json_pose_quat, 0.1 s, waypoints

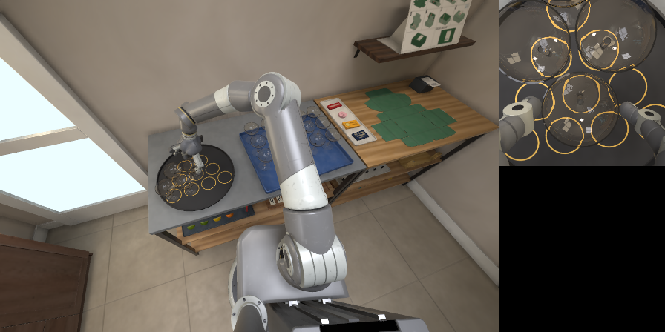R 531 415 112, -15 19 -97, 78 63 0, 94, tips 0 -61 176, 30 103 172, 0 56 178, -30 103 172. Camera 10 153 859, 55 -3 -84, -5 -100 0
{"arm": {"position": [0.531, 0.415, 0.112], "rotation": [0.110, -0.427, -0.896, -0.054], "gripper": 0.094, "thumb": [0.000, -0.061, 0.176], "index": [0.030, 0.103, 0.172], "middle": [0.000, 0.056, 0.178], "ring": [-0.030, 0.103, 0.172]}}

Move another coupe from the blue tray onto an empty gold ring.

{"arm": {"position": [0.532, 0.411, 0.133], "rotation": [0.118, -0.427, -0.895, -0.057], "gripper": 0.098, "thumb": [0.000, -0.063, 0.176], "index": [0.030, 0.123, 0.158], "middle": [0.000, 0.060, 0.178], "ring": [-0.030, 0.122, 0.158]}}
